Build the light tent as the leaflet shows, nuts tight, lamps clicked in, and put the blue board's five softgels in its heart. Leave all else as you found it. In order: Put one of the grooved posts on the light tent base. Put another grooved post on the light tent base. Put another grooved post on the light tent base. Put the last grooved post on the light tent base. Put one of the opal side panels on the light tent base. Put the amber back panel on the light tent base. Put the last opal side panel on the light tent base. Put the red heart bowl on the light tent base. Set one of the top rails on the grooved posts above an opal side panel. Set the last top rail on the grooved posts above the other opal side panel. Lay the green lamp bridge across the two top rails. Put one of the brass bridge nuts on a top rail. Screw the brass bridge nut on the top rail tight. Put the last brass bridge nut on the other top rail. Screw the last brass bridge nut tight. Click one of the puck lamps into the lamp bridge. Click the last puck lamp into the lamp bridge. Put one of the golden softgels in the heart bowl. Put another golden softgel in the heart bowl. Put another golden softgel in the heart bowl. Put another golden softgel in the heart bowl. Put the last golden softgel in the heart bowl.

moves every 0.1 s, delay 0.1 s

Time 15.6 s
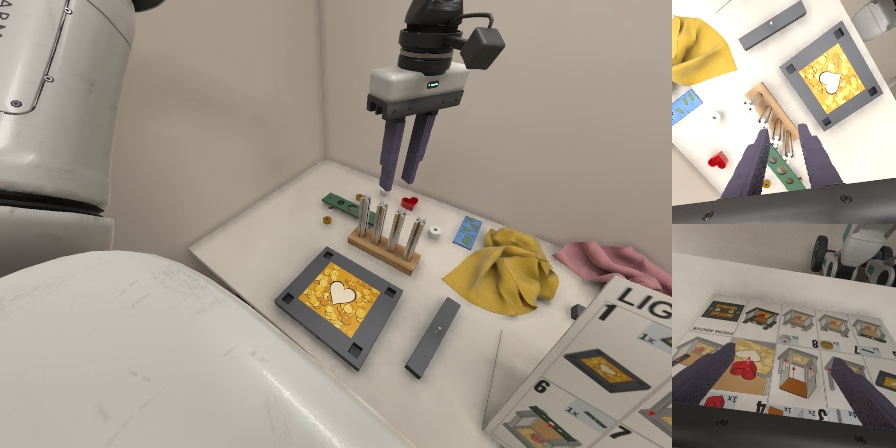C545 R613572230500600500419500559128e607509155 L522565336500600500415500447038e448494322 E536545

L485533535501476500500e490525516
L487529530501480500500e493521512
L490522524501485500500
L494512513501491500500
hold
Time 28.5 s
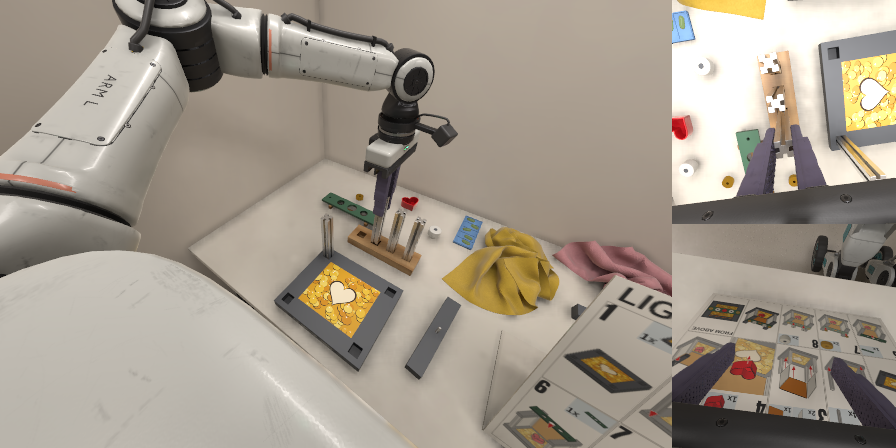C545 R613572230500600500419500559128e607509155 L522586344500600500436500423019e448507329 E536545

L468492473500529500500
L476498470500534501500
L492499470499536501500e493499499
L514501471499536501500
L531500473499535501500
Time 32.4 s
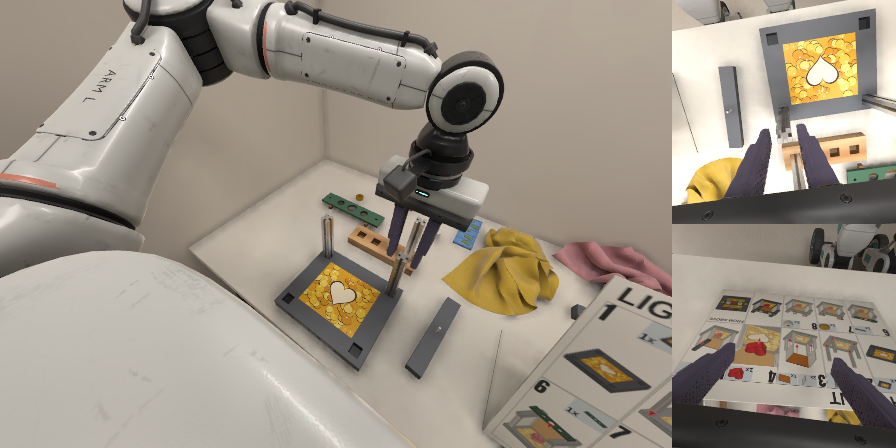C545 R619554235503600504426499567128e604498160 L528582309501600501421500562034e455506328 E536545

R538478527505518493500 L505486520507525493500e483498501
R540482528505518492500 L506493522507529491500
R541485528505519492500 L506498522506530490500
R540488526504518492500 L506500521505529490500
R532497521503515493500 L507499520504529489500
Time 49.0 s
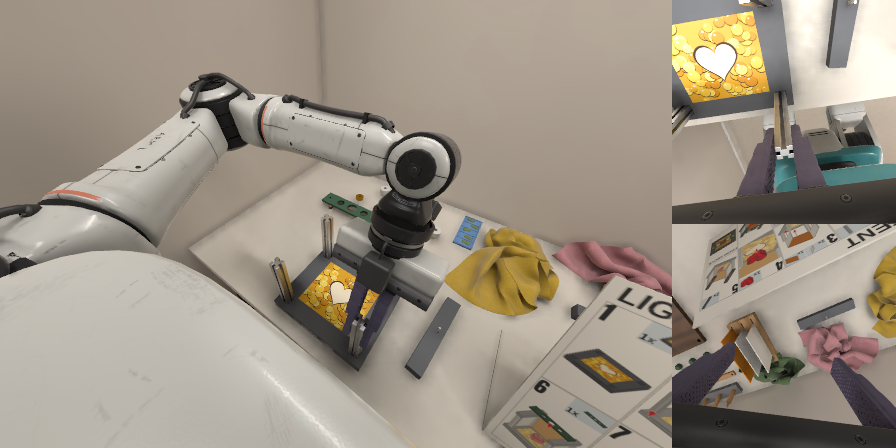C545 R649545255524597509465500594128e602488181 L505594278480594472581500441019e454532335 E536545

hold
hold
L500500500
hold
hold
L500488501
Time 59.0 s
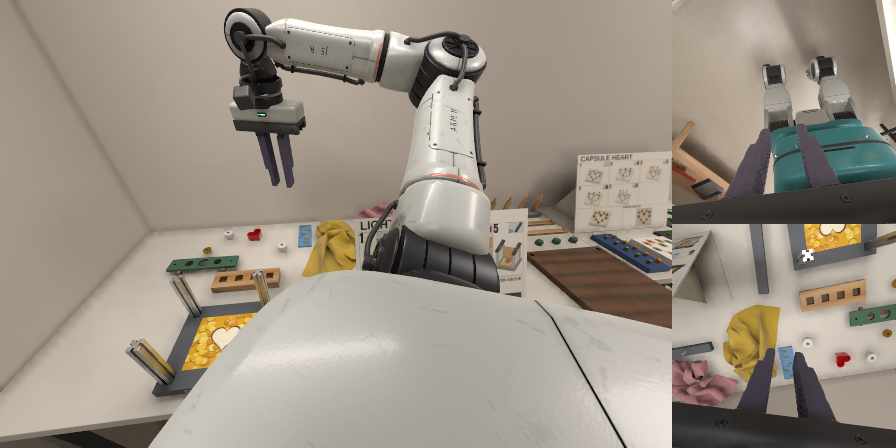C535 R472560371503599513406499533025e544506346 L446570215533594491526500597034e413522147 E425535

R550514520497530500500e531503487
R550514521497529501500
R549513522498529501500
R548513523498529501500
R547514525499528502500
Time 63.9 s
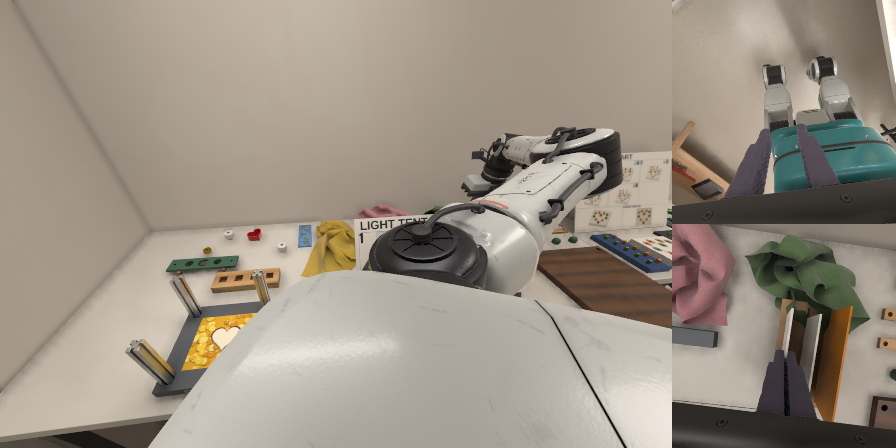C535 R608605405498599517600500510002e581528325 L446570215533594491526500597034e413522148 E425535

R481466506500487500500
R468466509500479500500
R457471512500474500500
R453476514500471500500
R452478514500469501500
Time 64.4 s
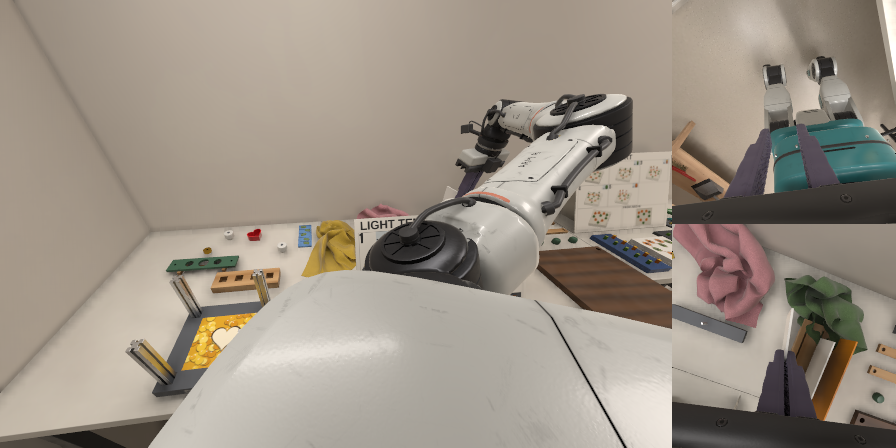C535 R592589410494599516590499543002e576519327 L446570215533594491526500597034e413522148 E425535

R451479513500469501500
R451480511500470501500
R450481509500471500500
R449482506500471500500
R449483502500472501500
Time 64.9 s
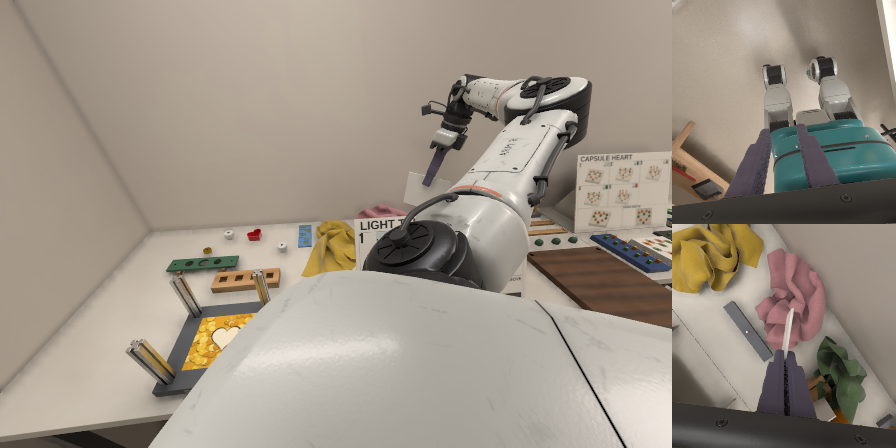C535 R565578416486599509552499586002e567516335 L446570215533594491526500597034e413522148 E425535

R449484498500473501500
R449486494500474501500e489497508
R448488490500476501500e492498506
R449489487500477500500
R450490484500478500500
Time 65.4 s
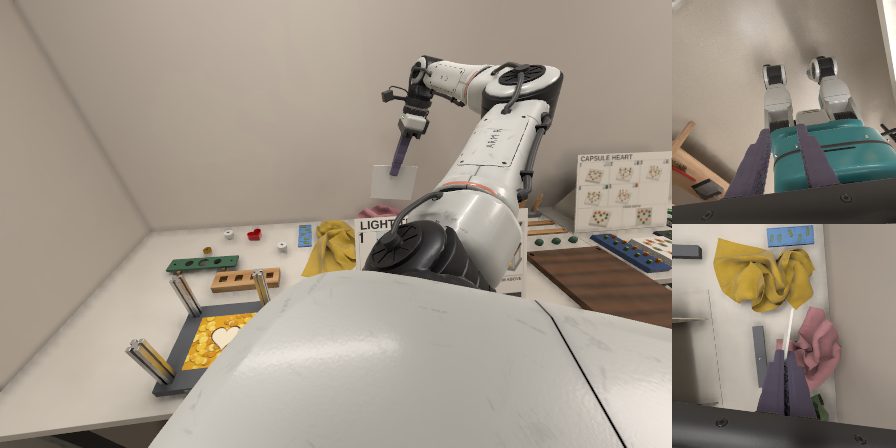C535 R536570413483599501504499600002e561513339 L446570214533594491526500597034e413522148 E425535

R450492482499480501500
R451493479499481501500
R452494476499481501500
R454493472500480501500
R456494470500480501500
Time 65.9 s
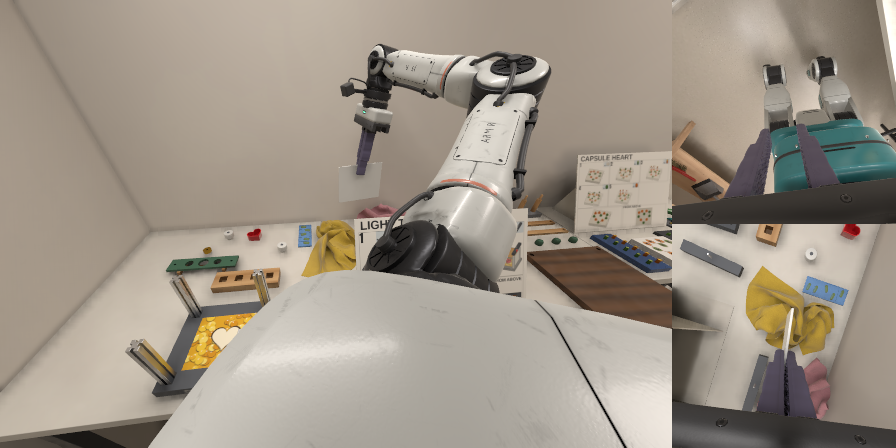C535 R509566401484599494466500594002e557510341 L446570215533594491526500597034e413522148 E425535

R459494467499480501500
R461495464499480501500
R463495461499480501500
R465495459499480500500
R468495457499480500500
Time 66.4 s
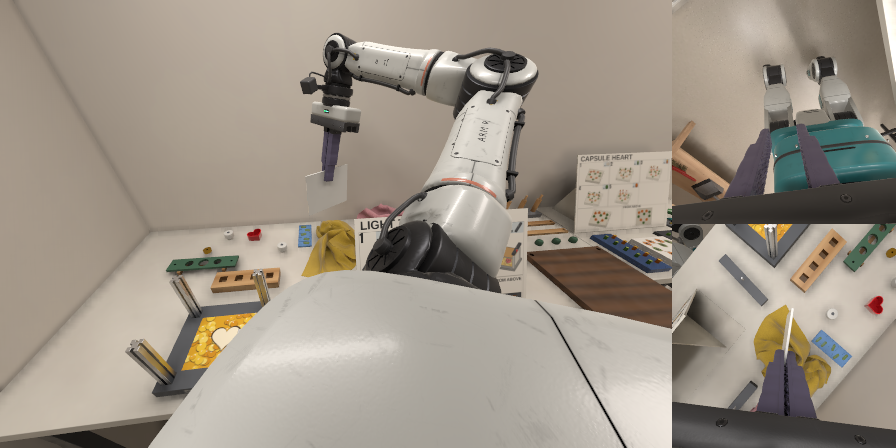C535 R487563381488599489432500574002e553510343 L446570215533594491526500597034e413522148 E425535

R471496456499480501500
R473496455500480501500
R474496453499480501500
R476497452499480500500
R478497451499480500500
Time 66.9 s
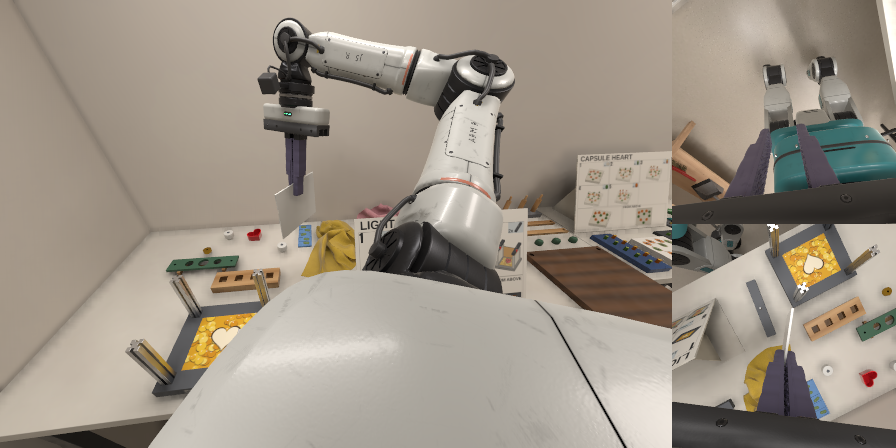C535 R472561356493599485409500542002e546511347 L446570215533594491526500597034e413522148 E425535

R478497451499480501500e481490502
R478497451499480501500e479483499
R478499451499481501500e476480497
R478503453498482501500e474480495
R482513461498484501500
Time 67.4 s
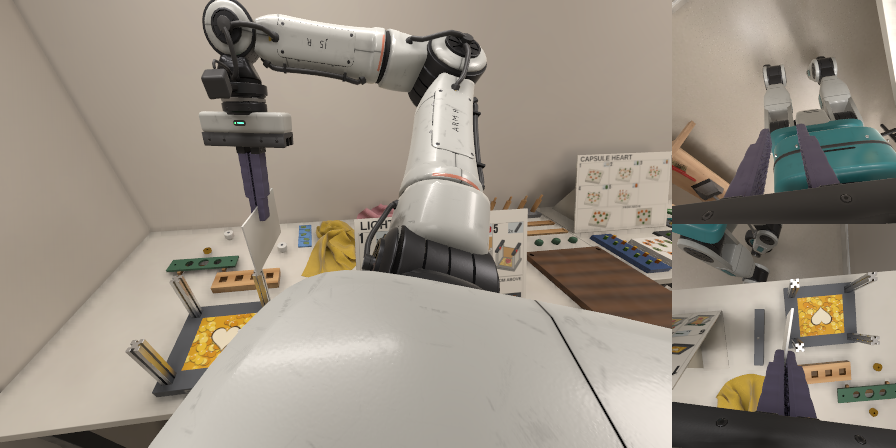C535 R460560329500599484400501505002e533501346 L446570215533594491526500597034e413522148 E425535

R486523471499488501500
R491529483499493501500
R495529492499497501500
R498518497
hold
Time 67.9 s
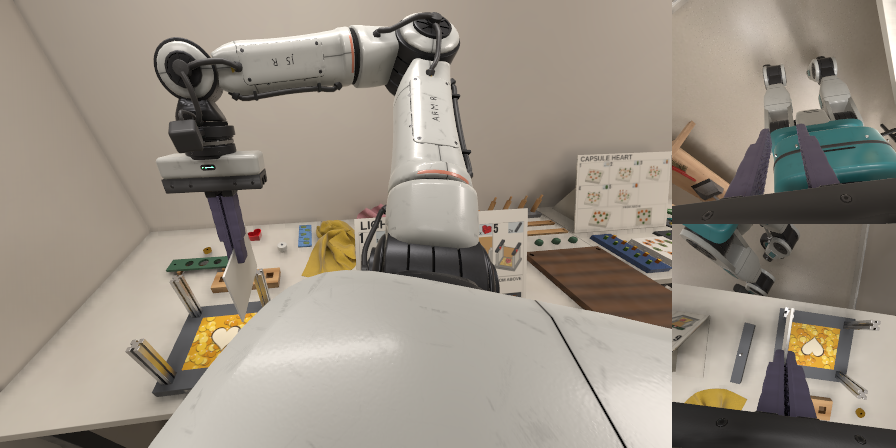C535 R455573317502598483401500489002e526501347 L446570215533594491526500597034e413522148 E425535

hold
hold
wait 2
R499500501
hold
hold
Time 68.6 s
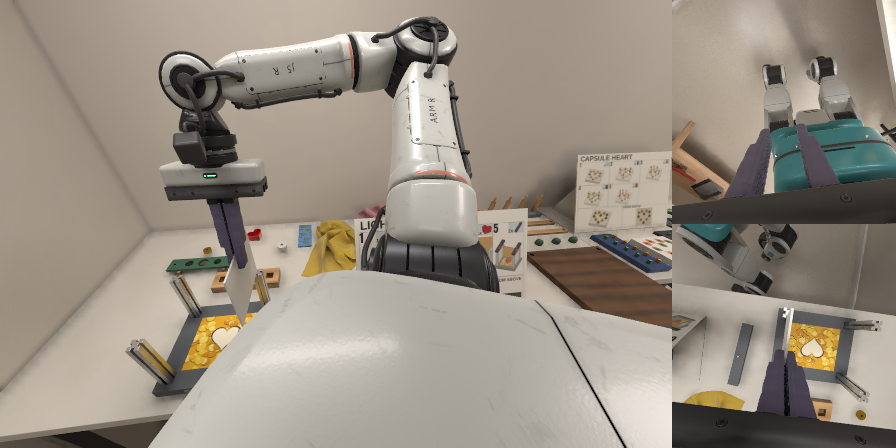C535 R454573318502598483401500489002e526501347 L446570215533594491526500597034e413522148 E425535

hold
R500503501
R500506501
R500507500
R500506500
R500505500
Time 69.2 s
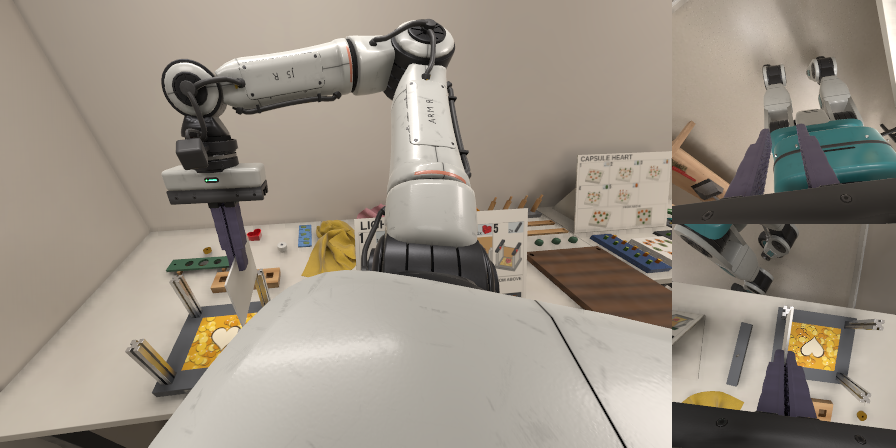C535 R454576318502598483401500489002e526502348 L446570215533594491526500597034e413522148 E425535

R500505500
R500505500
hold
hold
R501501499
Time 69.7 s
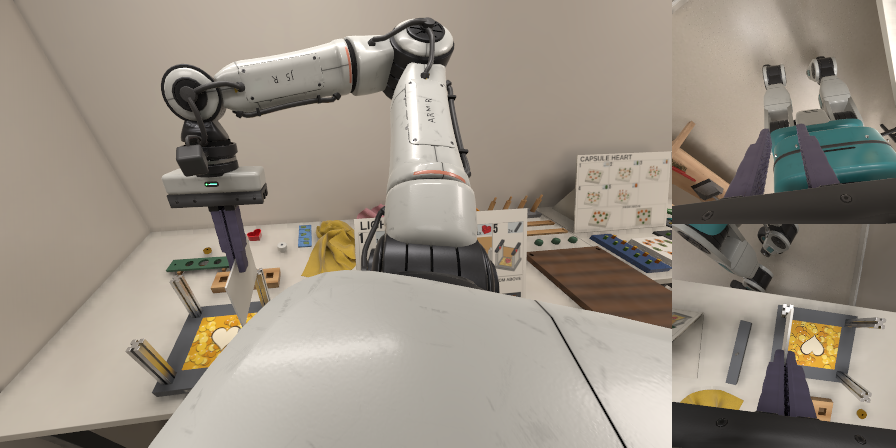C535 R454576318501599485401499489002e525501348 L446570215533594491526500597034e413522148 E425535

R501497499
R500493500
R500491500
R500494500
R500498500500499500500
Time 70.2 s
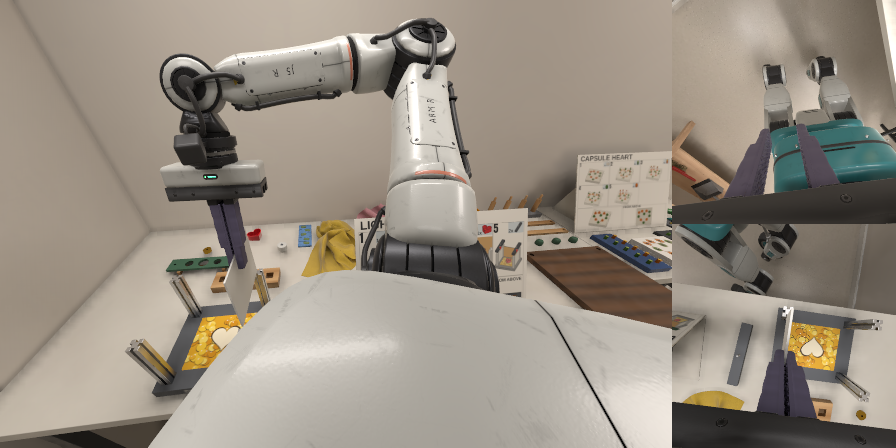C535 R454573318502598483401500489002e526501347 L446570215533594491526500597034e413522148 E425535

hold
hold
R500503500
R500506500
R500507500
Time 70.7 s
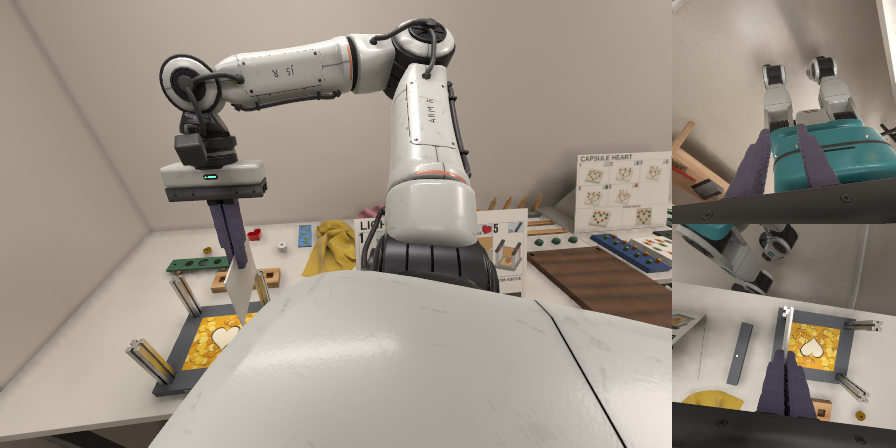C535 R454575318502598482401500488002e526501348 L446570215533594491526500597034e413522148 E425535

R501506500
R501505500
R500505500
hold
hold
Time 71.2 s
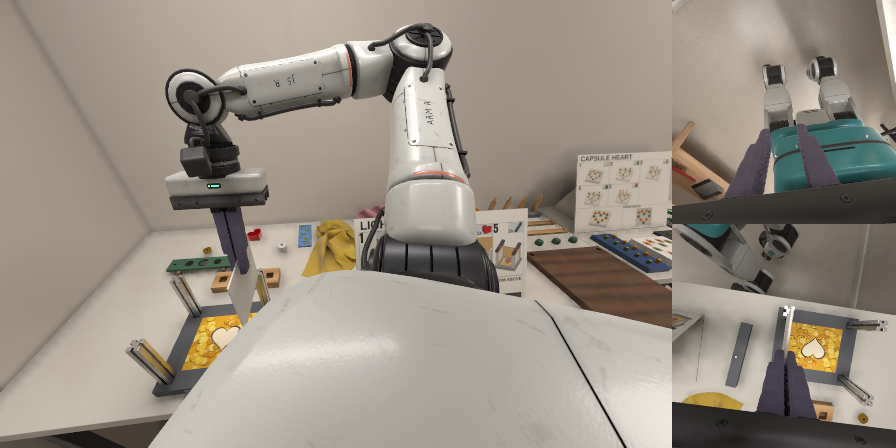C535 R454577318502598482401500489002e526502348 L446570215533594491526500597034e413522148 E425535

hold
R500511500
R500522500
R500527500
R500527500
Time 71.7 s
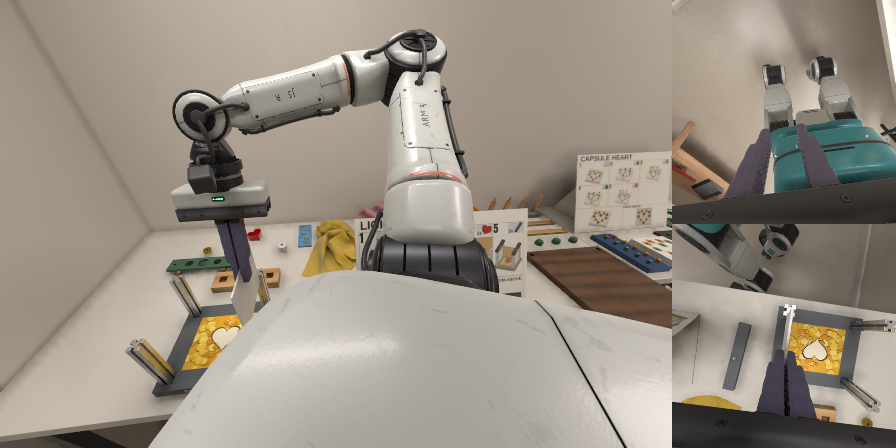C535 R454585318502598482401500488002e524505350 L446570215533594491526500597034e413522147 E425535

R500528500
R500527500
R500527500
R500527500
R500526500e490503502
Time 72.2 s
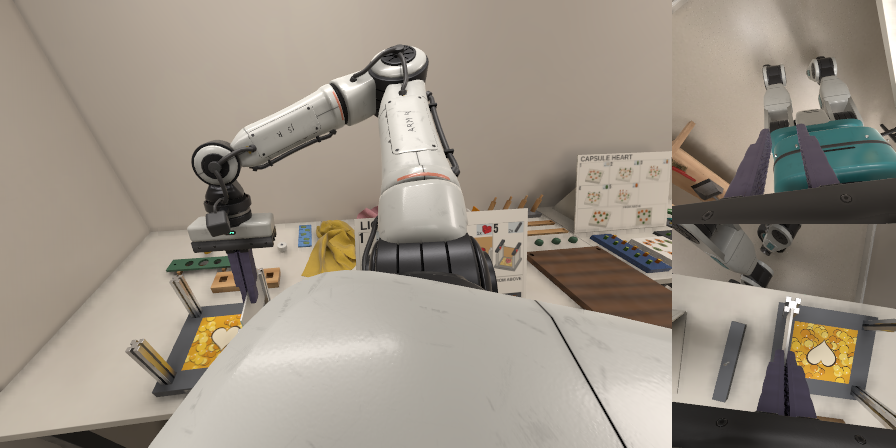C535 R454601318502598482401500488002e520508352 L446570215533594491526500597034e413522148 E425535

R500523500
R500517500
R500511500
R500505500
R500502500
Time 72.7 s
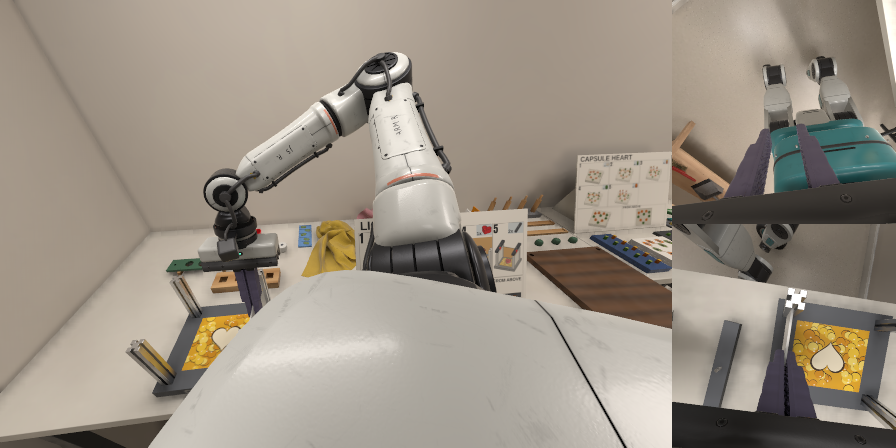C535 R454610318502598482401500489002e516510353 L446570215533594491526500597034e413522148 E425535

hold
hold
R500501500500500500515
hold
hold
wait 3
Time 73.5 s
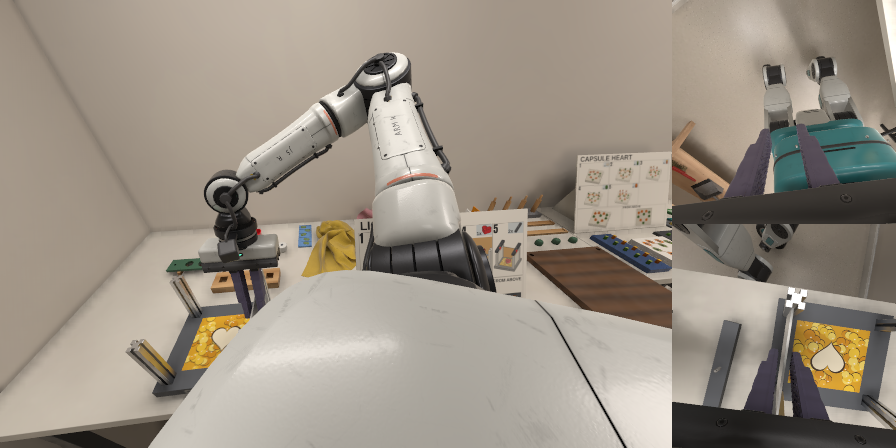C535 R454610318502598482401500488017e516510353 L446570215533594491526500597034e413522148 E425535

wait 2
R500488500
R500476500
R500470501
R502470504500502499508
R510472518499508499500
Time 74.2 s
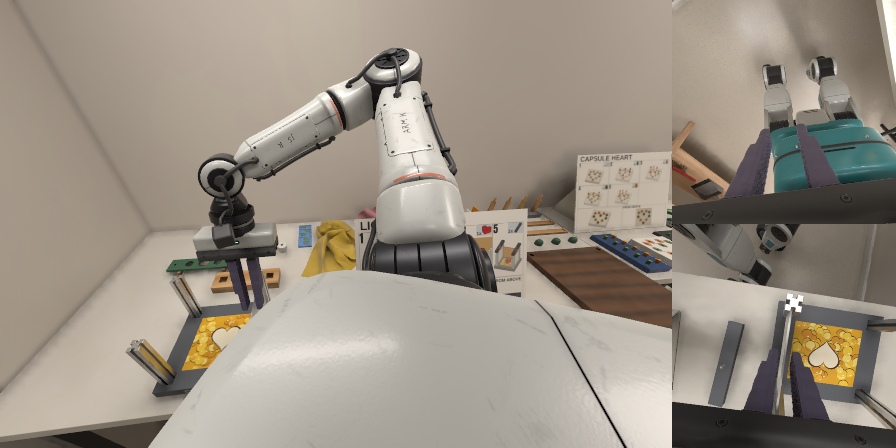C535 R454599318501598482401499489017e522508352 L446570215533594491526500597034e413522148 E425535

R517477532498515500500e542516501
R521489538498519500500e542515498
R523499539498520499500e536504492
R524504542498520499500e531491486
R526506545499522500500
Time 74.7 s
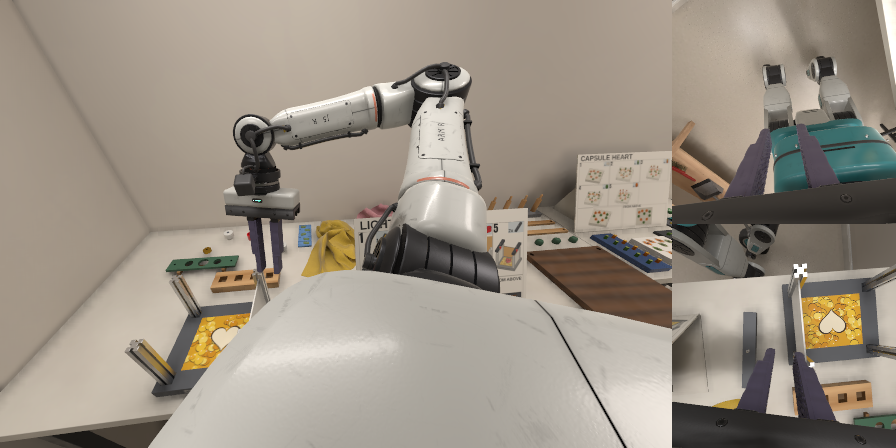C535 R464592336495598478402499520025e543511348 L446570215533594491526500597034e413522147 E425535

R527506547499523500500
R526505547499523500500
R527505546499522500500
R529504545499521500500
R531504544499520501500
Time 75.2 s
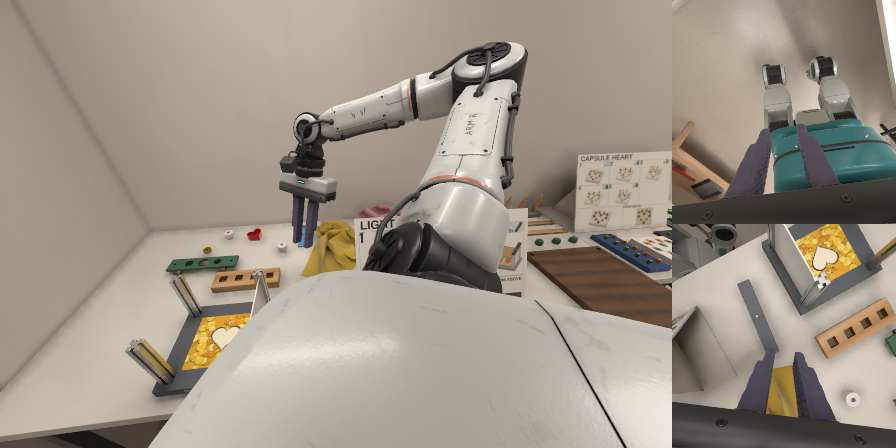C535 R479595361485597479419500559025e553507341 L446570215533594491526500597034e413522147 E425535

R533504543499519501500
R535503540500517500500
R537502538500516500500
R539502536500515501500
R540502535500514501500
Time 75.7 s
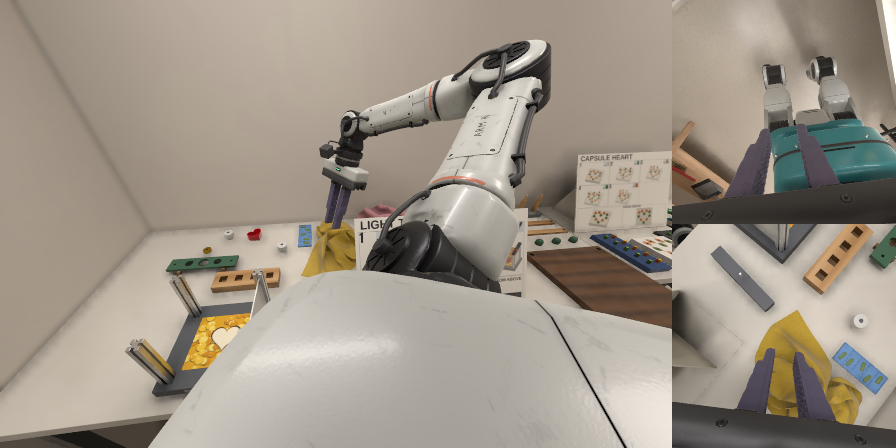C535 R498596384476596484444500583025e559508338 L446570215533594491526500597034e413522148 E425535

R542501532500512500500
R545501529500511500500
R547500526500510500500
R548500523500510501500
R549501521500512501500
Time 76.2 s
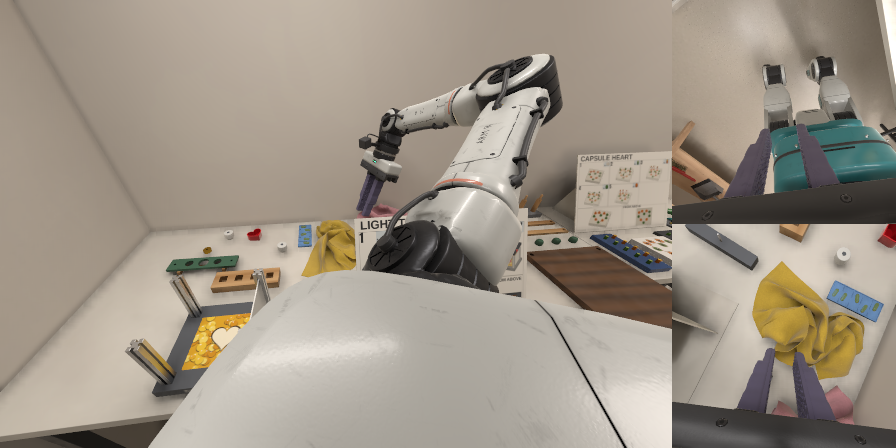C535 R523596400471595489463500593025e563513338 L446570215533594491526500597034e413522147 E425535

R549501518500514500500
R550501515500517500500
R552501513500520501500
R553501510500523502500
R553502508500525502500
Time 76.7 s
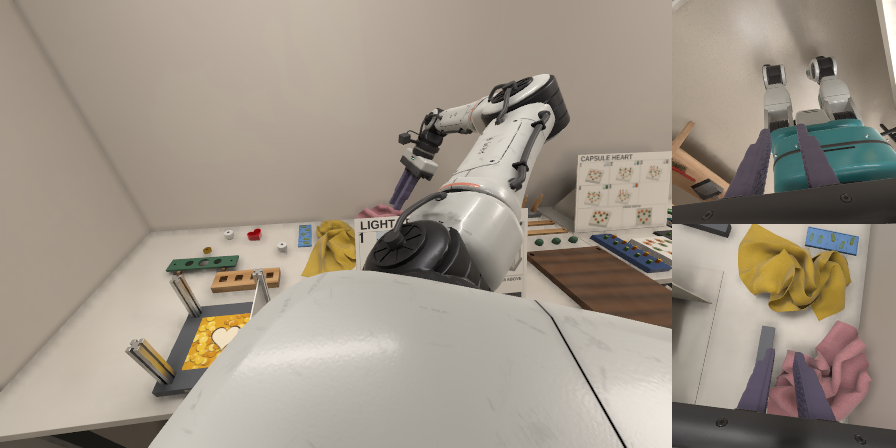C535 R551597409466594498495500600025e568519336 L446570215533594491526500597034e413522147 E425535

R553503505500528502500
R553503503501530502500
R553502502502530502500
R552503500501531502500
R551503499501531502500
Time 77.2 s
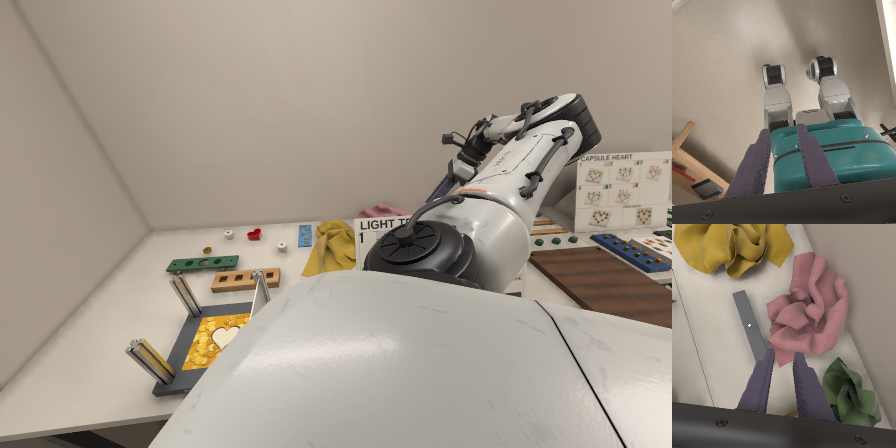C535 R581598411466592519548500587025e576523329 L446570215533594491526500597034e413522148 E425535

R550503498502531501500
R549503496503531501500
R548503496503530501500
R549503497502530501500
R548503497502529501500
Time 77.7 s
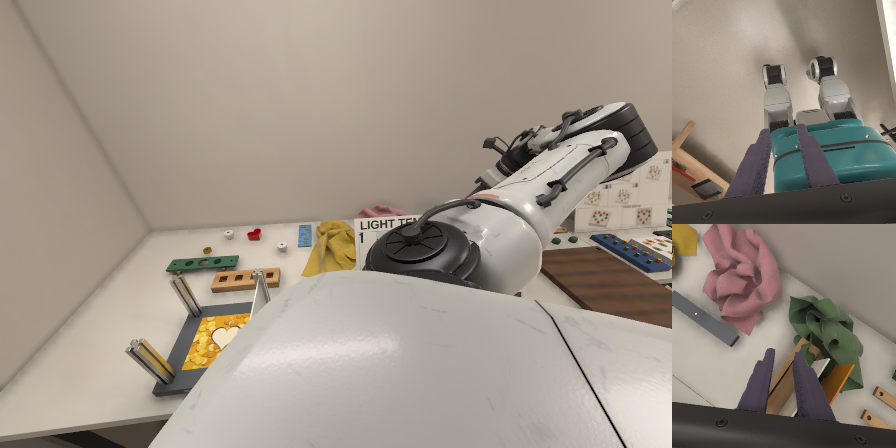C535 R608600409480590539589500545025e582524321 L446570215533594491526500597034e413522148 E425535

R542502496503525500500
R534501496502521499500
R521501498501513499500
R508501500
hold
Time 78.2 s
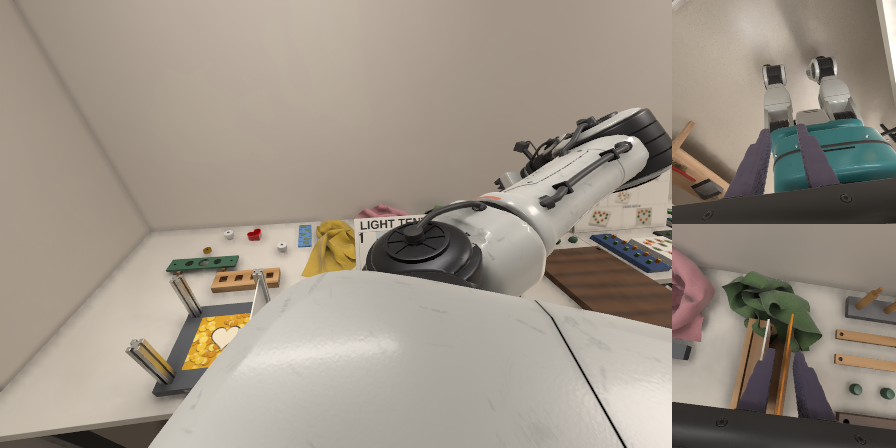C535 R626601408495588547600500509025e584525318 L446570215533594491526500597034e413522148 E425535

R500500500500500500500
hold
hold
R500506500
R500515500
R500521500
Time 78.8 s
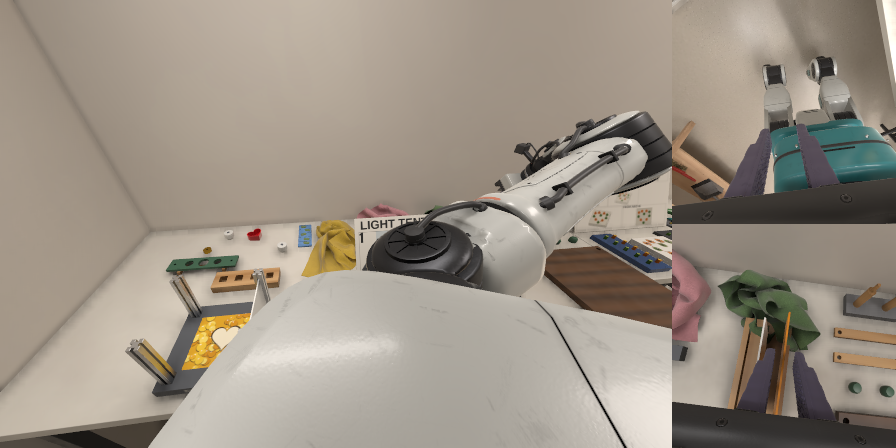C535 R626604408496588547600500509025e584527318 L446570215533594491526500597034e413522148 E425535

R500522500
R500518500
R500513500
R500508500
hold
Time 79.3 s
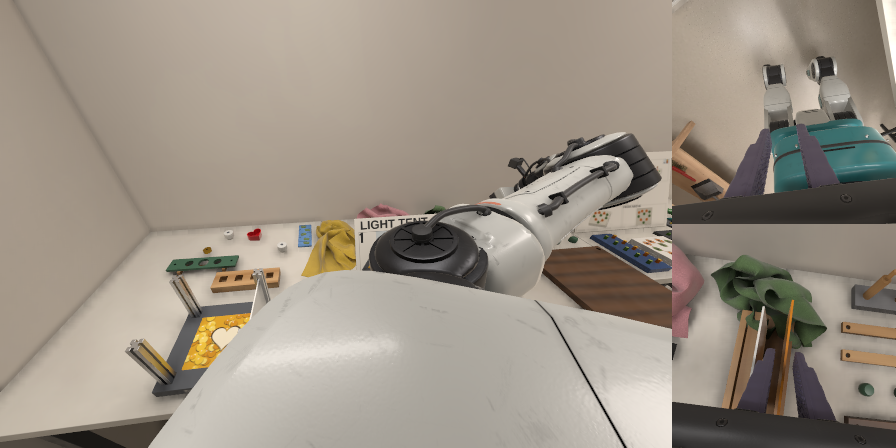C535 R626613408495588547600500509025e585532319 L446570215533594491526500597034e413522148 E425535

hold
R500499500500500500475
hold
hold
hold
hold
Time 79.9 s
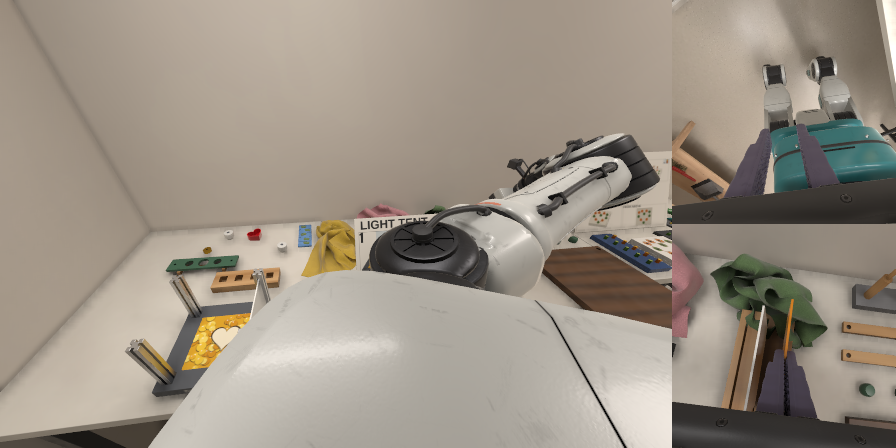C535 R626613408496588547600500509002e585532319 L446570215533594491526500597034e413522148 E425535

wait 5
R500500499
hold
R501500499
hold
R500500500
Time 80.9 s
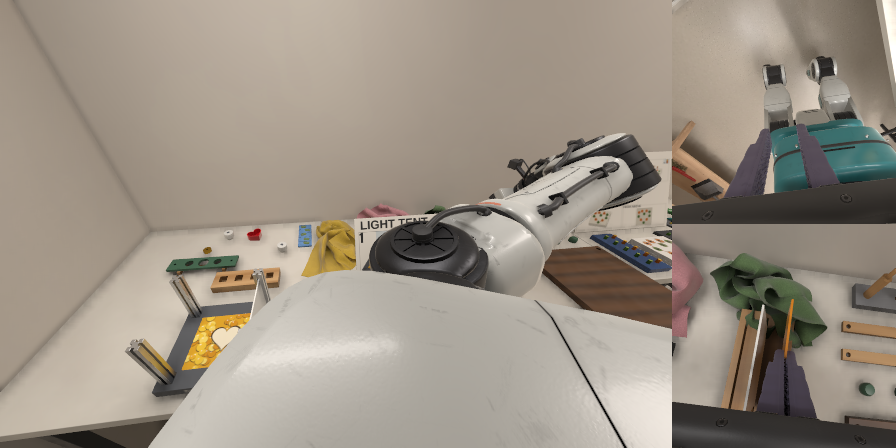C535 R626613407495588547600500509002e585532319 L446570215533594491526500597034e413522148 E425535

hold
R500491500
R500479500
R500470499e496479499
R500466500
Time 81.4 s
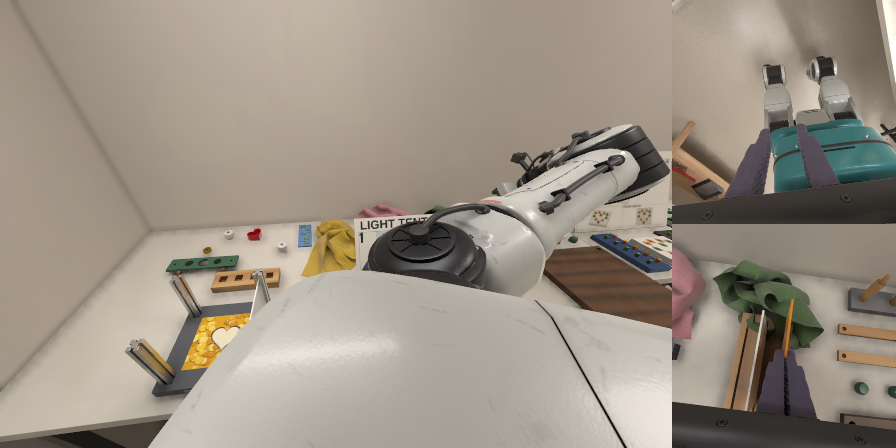C535 R626605407496588547600500509002e584526319 L446570215533594491526500597034e413522148 E425535

R500459500
R499451500
R496446501
R492447504
R479461510500498500500
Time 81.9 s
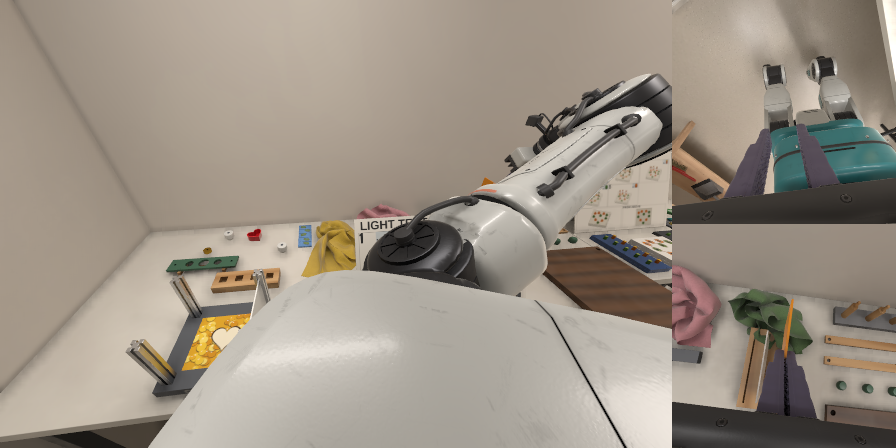C535 R625579408496588547600500509002e580514319 L446571215533594491526500597034e413522148 E425535

R462480517500496500500
R453499521501496500500
R452512522501496501500
R453518522500495501500
R453520522500495500500
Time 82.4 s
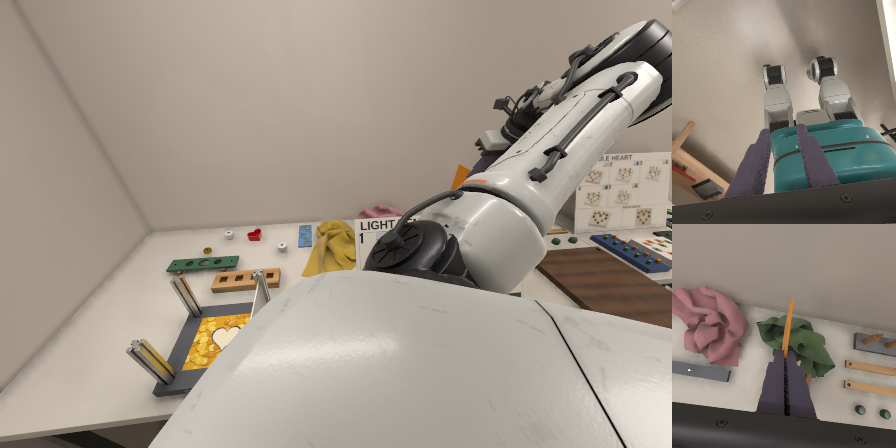C535 R601578419492588546599500517002e573505322 L446570215533594491526500597034e413522148 E425535

R453520521500496500500
R452519520500496501500
R451517519501495501500
R450516517501494500500
R449514513500492500500e483499515
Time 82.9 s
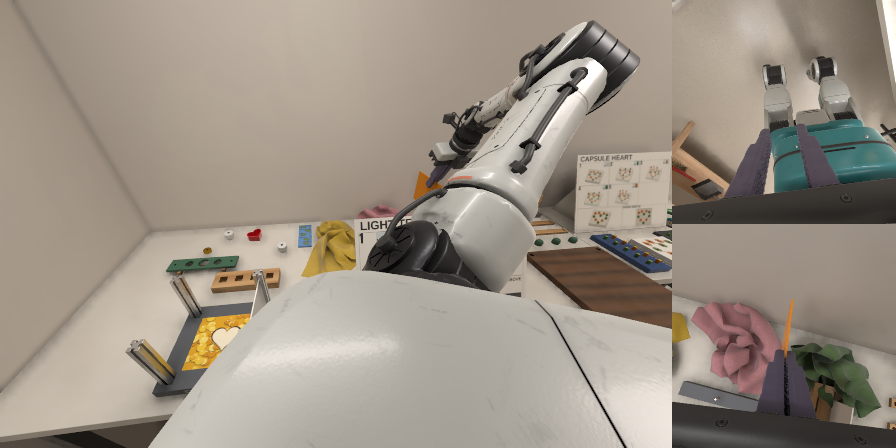C535 R574589430488588545597500526002e566504330 L446570215533594491526500597034e413522147 E425535

R447511510500490500500
R445507505500487500500
R444503499500485501500
R444497493500483501500
R446493487500482500500
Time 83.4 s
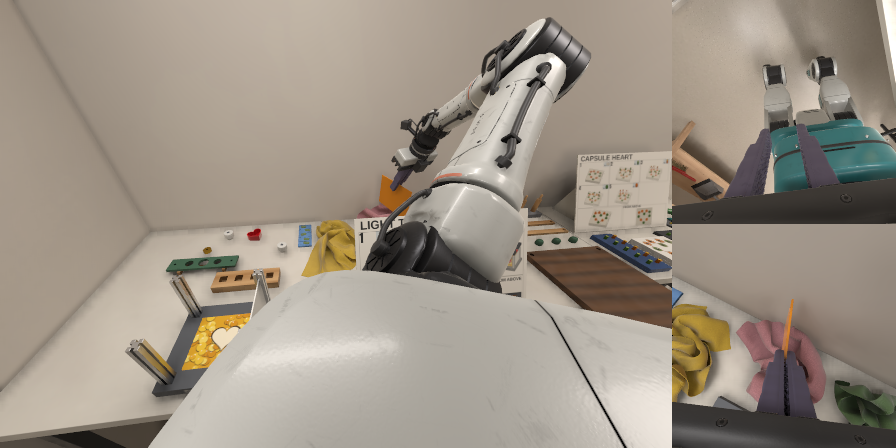C535 R543592431477588541587500550002e559502334 L446570215533594491526500597034e413522147 E425535

R448488481500480501500
R451484476500478501500
R454481471500478501500
R458479467500478501500
R459478465499478501500
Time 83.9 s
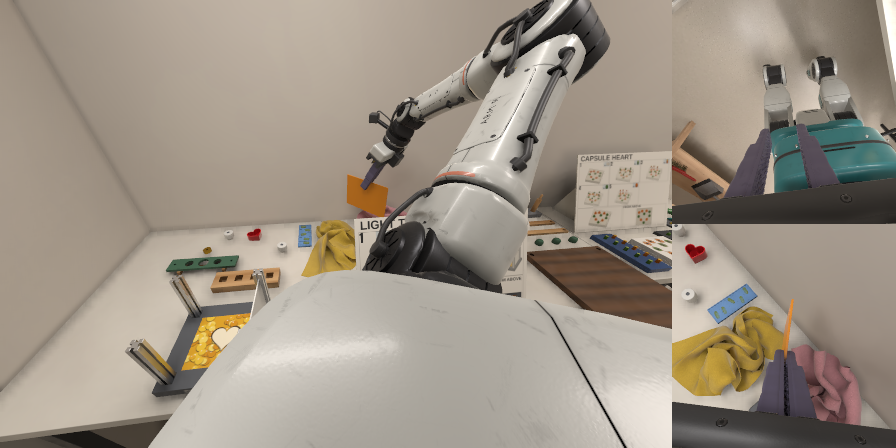C535 R517583417463588529560499580002e559497329 L446570215533594491526500597034e413522148 E425535

R460479464499479500500
R460482463499480500500
R460485462499482501500
R460486462499484501500
R460488462500485501500e501497496
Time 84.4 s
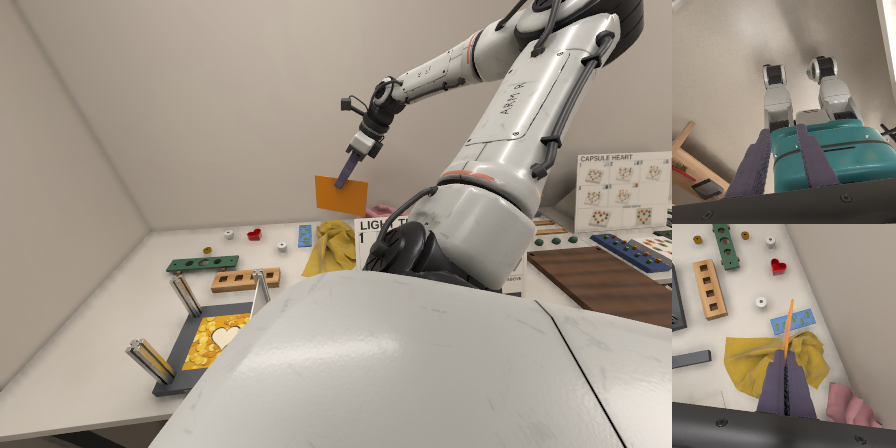C535 R494573397455588513528500596002e559492324 L446570215533594491526500597034e413522148 E425535

R460491462500486500500e507506501
R460493462499488500500e510514507
R460494462499490501500e508517510
R460496462499490501500e501511510
R460498461500491501500e493504510
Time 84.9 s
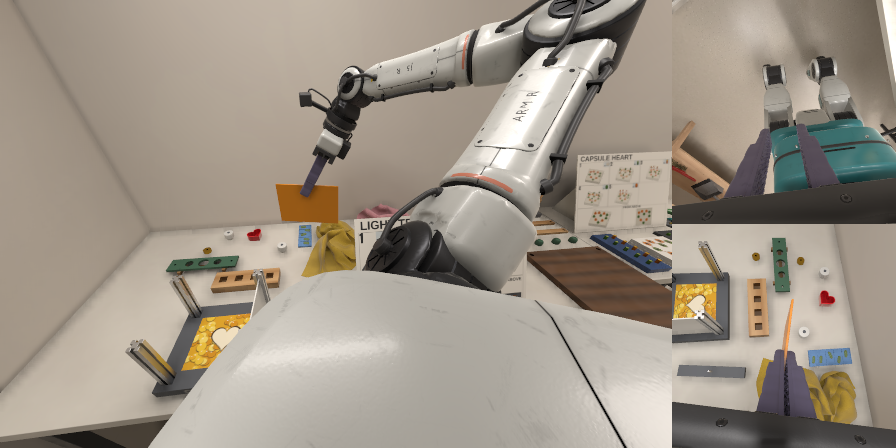C535 R472570375453588503506500600002e561497328 L446570214533594491526500597034e413522148 E425535

R460499461500493500500e490504513
R460500461499494501500
R461502462499495501500
R461504462500496501500
R460504461500496501500
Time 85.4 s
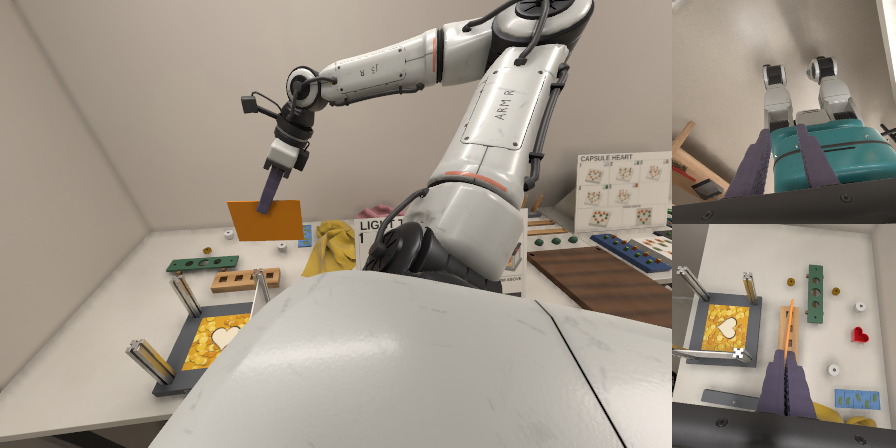C535 R450570354454589498495500600002e551495334 L446570215533594491526500597034e413522148 E425535

R460504461499496501500
R461504462499496501500
R465503467499497501500
R472502473500497501500
R483501484
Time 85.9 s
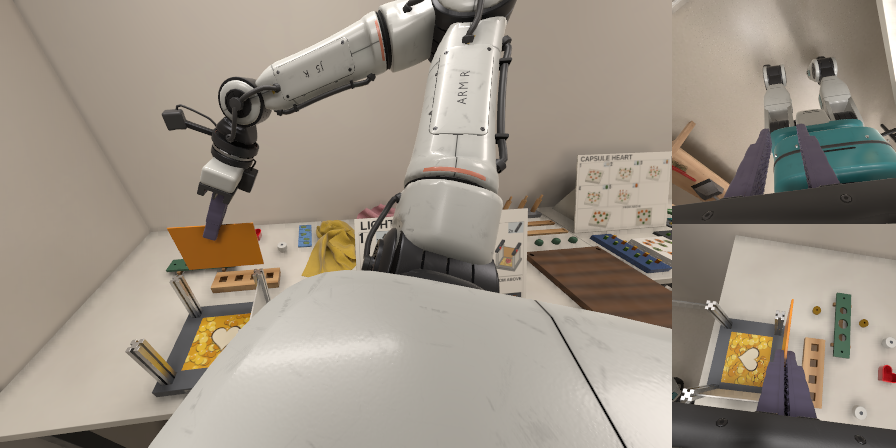C535 R430573335454589495489500599002e533489336 L446570215533594491526500597034e413522148 E425535

R493500495
R499499500
hold
hold
hold
R500500501
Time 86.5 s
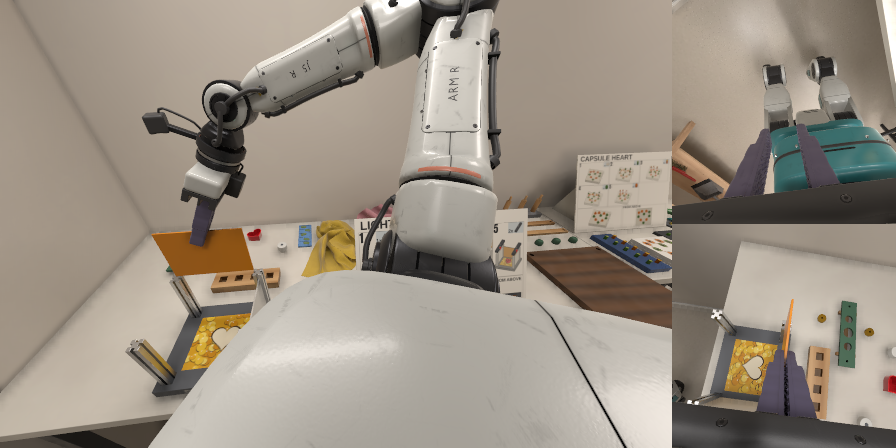C535 R429573333453588494488500599002e531488336 L446570215533594491526500597034e413522148 E425535

R500500502
hold
hold
R500503501
R500506501
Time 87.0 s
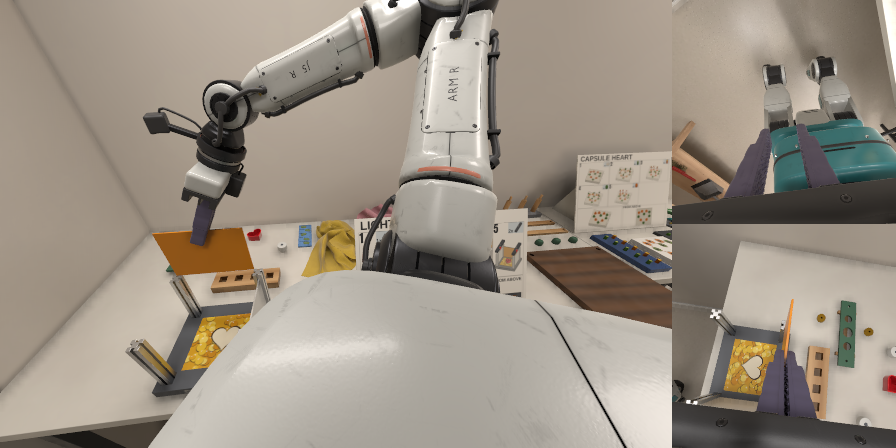C535 R429573334453588495488500599002e531489337 L446570215533594491526500597034e413522148 E425535

R500506500
R501505500
R501505500
R500505499
hold
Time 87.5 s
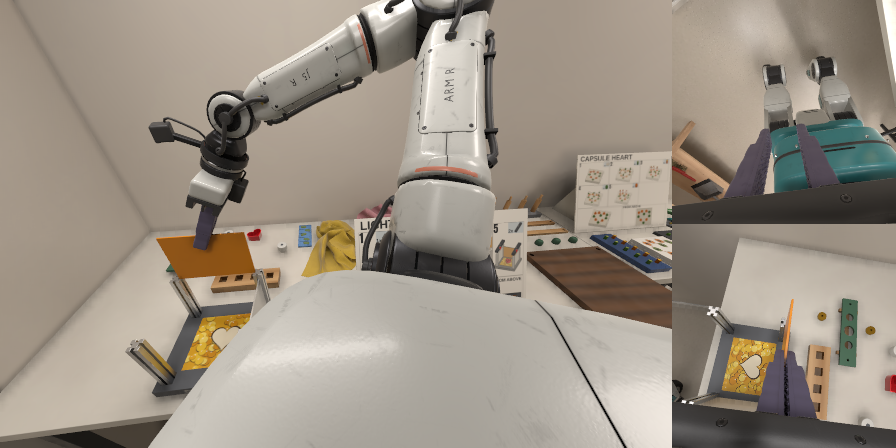C535 R429576334453588494488500599002e530489337 L446570215533594491526500597034e413522147 E425535

R500501500
hold
hold
R500511500
R500522500
R500527500
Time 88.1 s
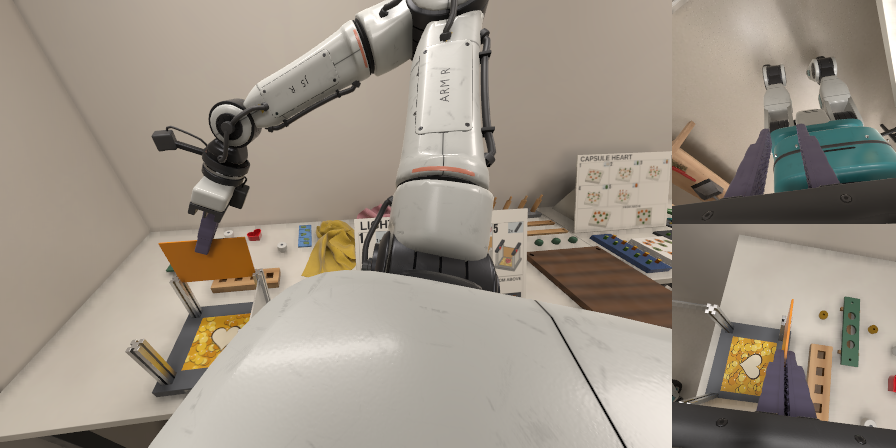C535 R429582334453588495488500599002e528489338 L446570215533594491526500597034e413522148 E425535

R500527500
R500527500
R500527500
R500527500
R500527500
